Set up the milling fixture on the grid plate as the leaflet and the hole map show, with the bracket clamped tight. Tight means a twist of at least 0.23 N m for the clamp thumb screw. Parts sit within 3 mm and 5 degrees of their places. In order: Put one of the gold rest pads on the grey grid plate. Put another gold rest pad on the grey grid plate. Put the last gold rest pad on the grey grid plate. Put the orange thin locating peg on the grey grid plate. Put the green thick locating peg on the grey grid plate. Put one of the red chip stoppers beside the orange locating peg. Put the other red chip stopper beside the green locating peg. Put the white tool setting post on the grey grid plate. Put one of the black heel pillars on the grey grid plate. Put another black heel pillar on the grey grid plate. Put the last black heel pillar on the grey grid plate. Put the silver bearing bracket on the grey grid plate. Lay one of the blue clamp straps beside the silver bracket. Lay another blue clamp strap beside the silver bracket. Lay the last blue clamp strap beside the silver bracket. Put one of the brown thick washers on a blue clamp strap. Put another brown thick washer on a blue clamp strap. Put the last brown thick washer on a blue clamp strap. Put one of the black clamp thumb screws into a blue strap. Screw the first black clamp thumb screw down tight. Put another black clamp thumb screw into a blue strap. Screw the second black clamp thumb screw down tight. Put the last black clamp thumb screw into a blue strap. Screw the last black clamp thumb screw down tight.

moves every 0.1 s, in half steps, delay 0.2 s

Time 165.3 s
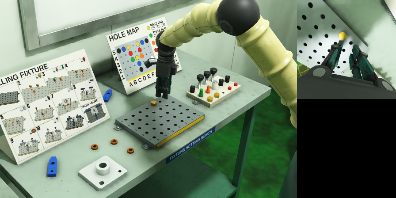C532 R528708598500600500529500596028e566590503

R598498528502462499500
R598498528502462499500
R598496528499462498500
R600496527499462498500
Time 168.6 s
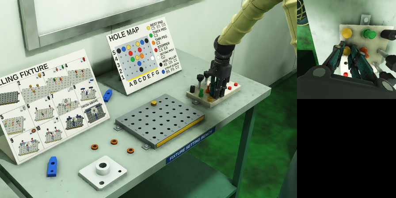C532 R586719615500600500450500587020e612573537

R487452489
R459466474e478492459
R433480457
R417488445
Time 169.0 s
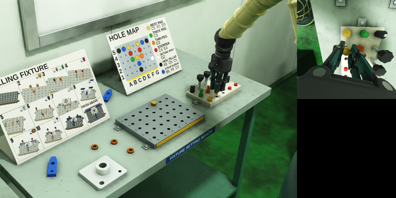C532 R584709614500600500450499587020e612570529

R412492442
R411494443e454506455
R408496441498500501500e452508456
R407496439e454508457
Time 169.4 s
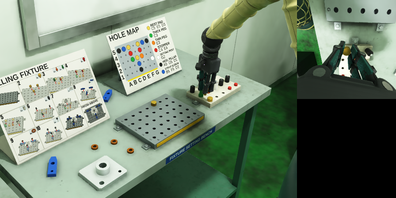C532 R567707602501600501450500587020e602570518

R408496441e458510456
R411496443e461512457
R410498441e461514457
R408498441e459514460
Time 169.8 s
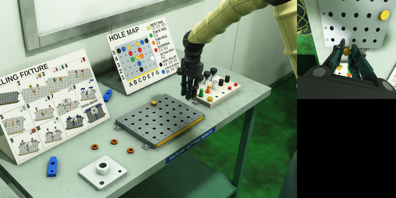C532 R549706591501600500450500587020e595572510

R413502444e460516464
R428510452e465518473
R444518464e470518484
R469528480e477514500
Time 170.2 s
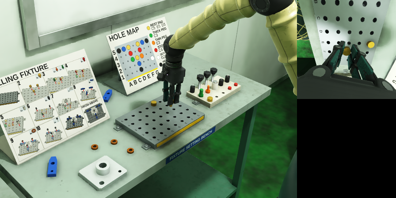C532 R528707577501600500450500587020e583576499

R490532495e484510511
R500524500e493506512
R500512500e496504507
R499504498e499502502
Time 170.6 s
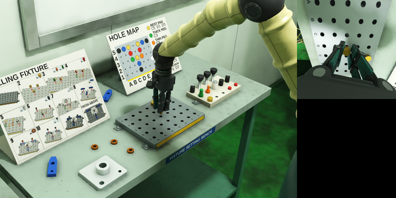C532 R523713573501600500450500587020e579579500

hold
hold
hold
hold
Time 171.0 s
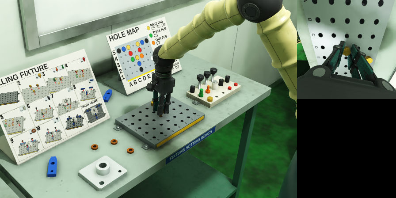C532 R523714573500600500450500587020e579579500

R500500500
R502502501
R502504501
R502506499
R500508500
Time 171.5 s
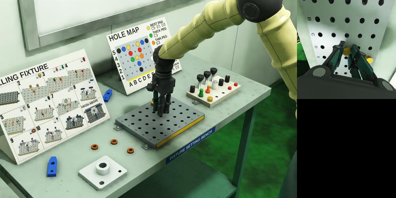C532 R523715574500600500450500587020e579579501

R500508500
R500510500
R500508500
R500508500
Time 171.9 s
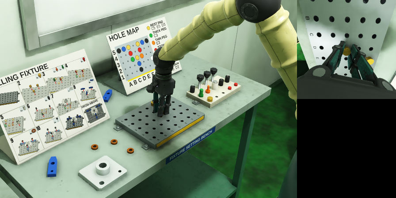C532 R523717574500600500450500587020e578580502

R502508499
R502508499
R500508500
R500508500
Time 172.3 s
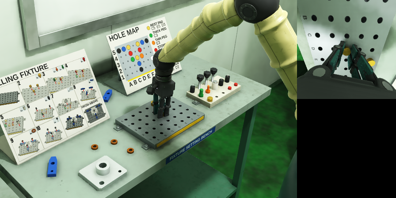C532 R523718574500600500450500587020e578580502

R500508500
hold
hold
R500506500500500500515
R500506500500500500508
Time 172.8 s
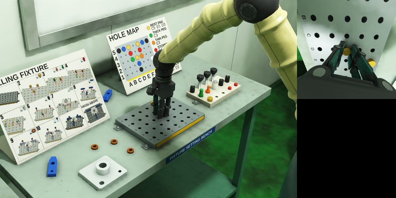C532 R523719574500600500450500587020e578581503

R500504500
hold
R501494498
R502488499
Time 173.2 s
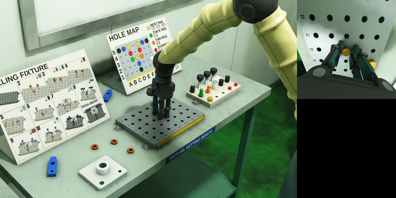C532 R523719574500600500450500587028e578581503

R507472504e511490487
R517454510e521482486
R542450521e537476498
R565458537500500500505e547474511
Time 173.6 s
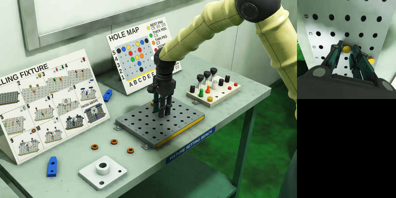C532 R524715574500600500450500587028e579580502

R581474549e550476527
R588486554e546478537
R593494554e545482539
R593496554e545486539
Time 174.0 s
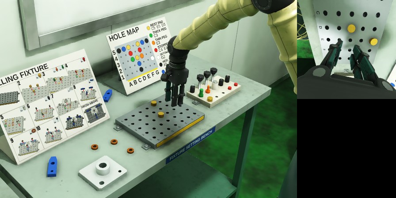C532 R541707584500600500450500587033e591573506

R593498554e545488539
R593498554e545488539
R592500552e545490541
R588504552e541494540
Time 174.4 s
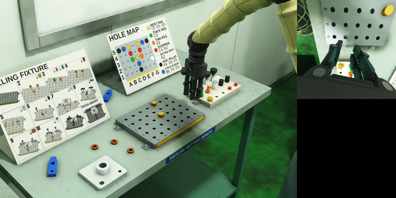C532 R561707597499600500450500587033e601570515

R573512543
R553520533
R528528517
R509534504
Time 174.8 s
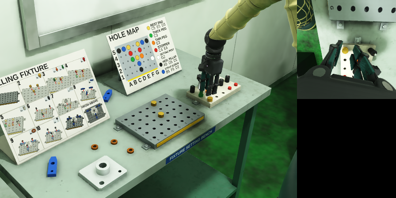C532 R576709606499600500450500587033e609569525

R499526498
R499512498
hold
hold
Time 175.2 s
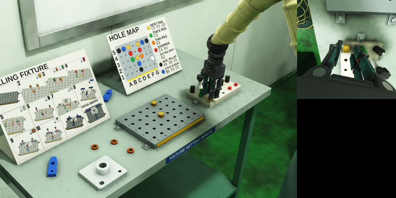C532 R577715607500600500450500587033e608571528

hold
R500518500
R500534500500500500467
R500528500
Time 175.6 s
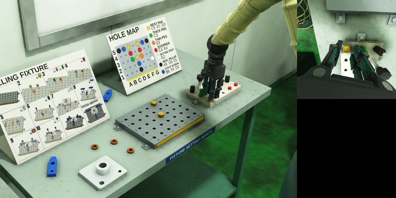C532 R578715607500600500450500587033e608571528

hold
hold
R499498498
hold
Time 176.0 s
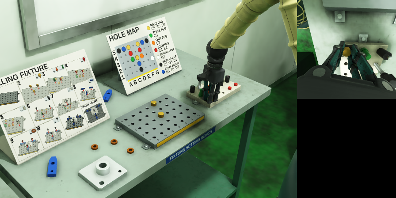C532 R578719607500600500450500587020e607573532

hold
hold
R499476498e499494482
R498456499
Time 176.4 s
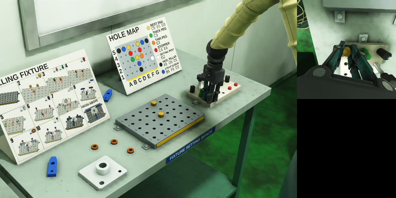C532 R578720607500600500450500587020e607573532

R486450494
R467456487
R438468479
R411478472
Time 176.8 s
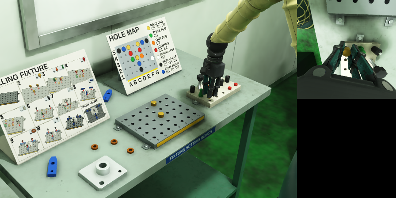C532 R574711605500600500450500587020e607570524

R399486467e444514464
R398494465e442516467
R398496465e448518471
R399496467e451520475
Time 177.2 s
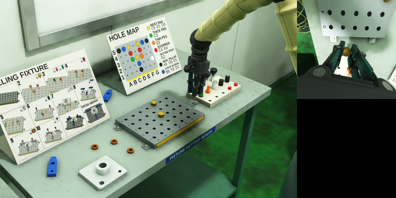C532 R554707599501600500450500587020e596572516

R398498465e452522477
R396498465e452522477
R398496465e450524477
R399496467e452526478
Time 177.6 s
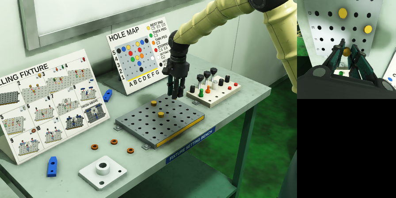C532 R535707592501600500450500587020e588576512

R399498467e453530480
R401502466e453532482
R415510473e457530488
R437518477
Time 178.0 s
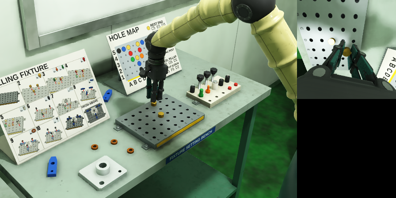C532 R513707585501600500450500587020e577582506

R466528489
R489532497
R500524500
R502514499
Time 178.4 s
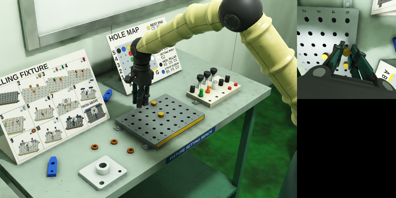C532 R501711581501600500450500587020e569588505

hold
R502502499
hold
hold
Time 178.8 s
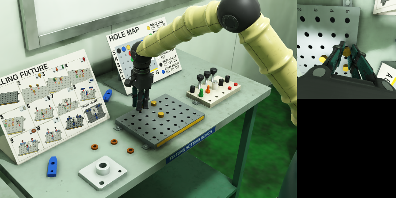C532 R501714581500600500450500587020e568589506

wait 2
R502500501
R502504501
R500508500
R499508498
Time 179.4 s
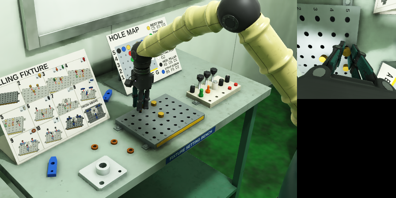C532 R502715581500600500450500587020e568589506

R500508500
R500508500
R500510500
R502512499
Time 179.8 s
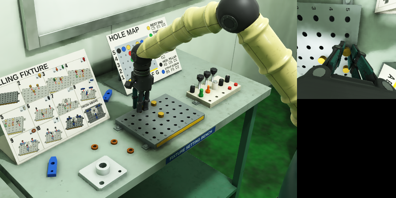C532 R502716581500600500450500587020e567590507

R502510501
R502506501
R502508499
R502508499
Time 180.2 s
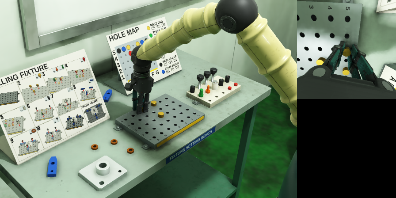C532 R502719581500600500450500587020e567590508

hold
hold
R502498501500498500514
R502498501500498500508e496502493
Re493504492
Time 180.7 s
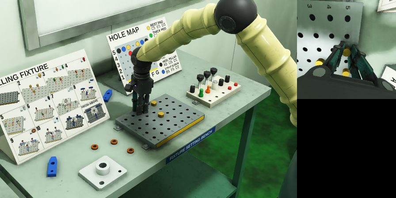C532 R502720581500600500450500587020e566591508

R502496499
R502492499
R502486501499502498500
R502464501499512498500
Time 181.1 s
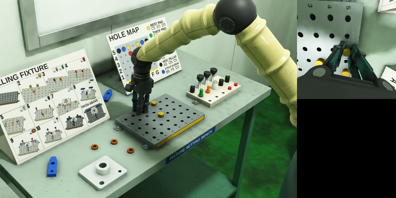C532 R502720581500600500450500586020e566591507

R507442504500520500500
R526428511500528500500
R547428524500536500503
R565446537500538500500e524478483
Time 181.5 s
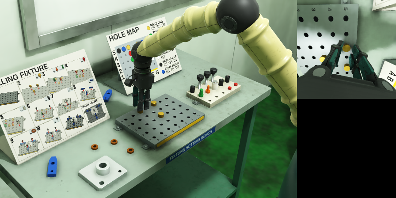C532 R503711582500600500459500591028e569587503

R577468544500538500500
R584486546499538498500
R587496548499538498500
R587500550499538498500e510494514
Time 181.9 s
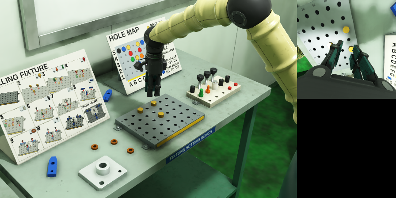C532 R515701589499600500483500598031e574583502

R587500548502538499500e508496512
R585498548502536499500e509496516
R587498548499536498500e510498520
R587498550499538498500e509500522
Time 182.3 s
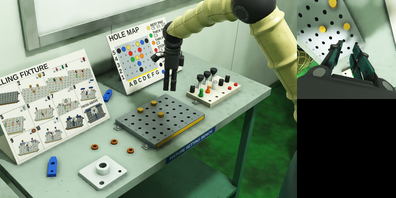C532 R534700599500600500511500599031e577581505

R587500548501538498500e507500525
R587498548502538499500e508500527
R587498548500538500500e506502529
R587502548499538498500
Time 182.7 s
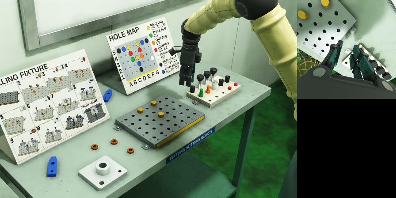C532 R553700610500600500538500592031e579581510

R582508547501536498500
R567516537502530499500
R549524525500524500500
R525534514e488516524
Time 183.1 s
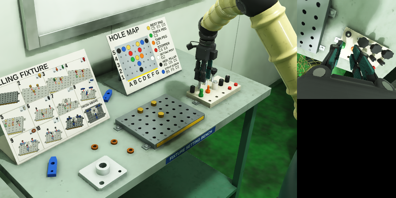C532 R573701622500600500565500576031e582582520

R507538504501504498500e484518517
R499528498e490512509
R499514498e497504505
Re499502502
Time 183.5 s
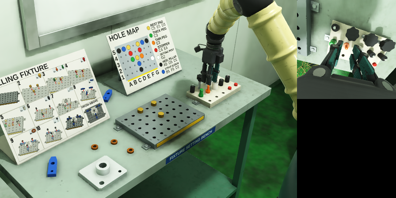C532 R577708624500600500571500571031e580584524

hold
hold
hold
R501522498
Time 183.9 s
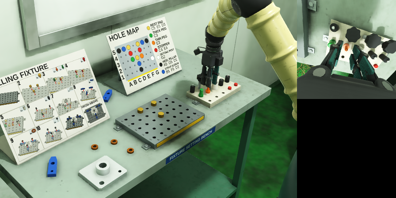C532 R577709625501600500571500571031e580585524

R501546498
R500550500
R498538501e493514519
R499520498e495508510
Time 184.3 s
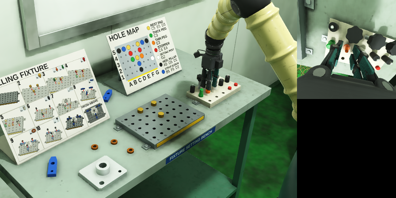C532 R578714624501600500571500571031e580586527

Re497502503
hold
R501498498500500500469
hold
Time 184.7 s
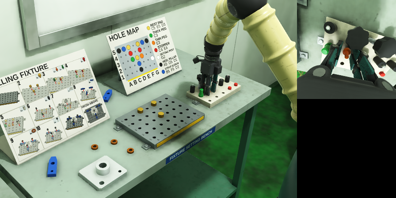C532 R577720624501600500571500571031e578588529

hold
hold
hold
hold
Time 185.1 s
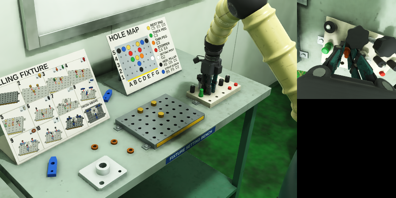C532 R578720624501600500571500571018e578588529

R500476500
R500452500
R499428498e511480466
R497420497501498502500e512478461
R488434489500488500500
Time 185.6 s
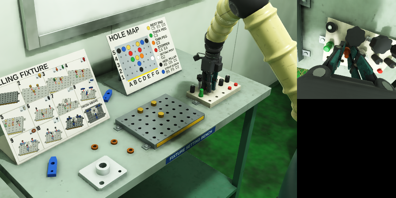C532 R578715624501600500571499571018e580586527

R479462479499476498500
R466480470500468500500
R460490464500464500500
R457494460498462501500
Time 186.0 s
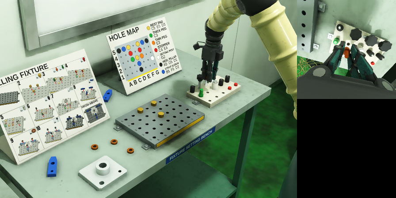C532 R574701621501600500562499579018e583580518

R455496459498462501500e508488477
R455498459500462500500
R455498459500462500500
R457498460500462500500
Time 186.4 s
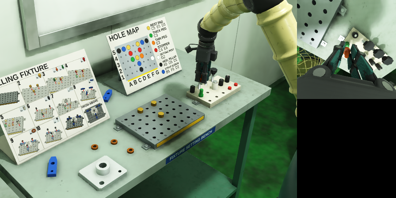C532 R565700613500600500537500593018e585578512

R457500460501462502500
R455500461501462502500
R455498459498462501500e508492485
R457498460498462501500
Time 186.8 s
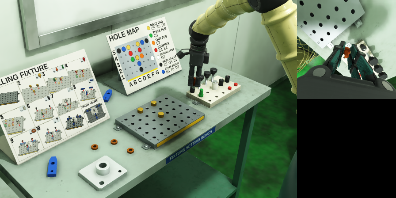C532 R556700604500600501509499600018e588575509

R457500460500462500500
R457500458500462500500
R455500459500462500500
R455502461500462500500e505496494
